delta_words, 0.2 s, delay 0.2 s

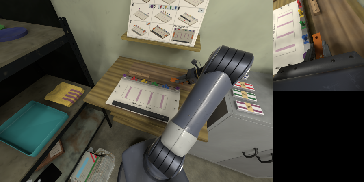R 293 520 550, -69 66 30, 38 -2 92, 25. Base. Camera 601, 0 76 65, 100 0 0

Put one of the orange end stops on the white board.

R left 11 up 17 near 26 tipaway 1 cw 17 close 25
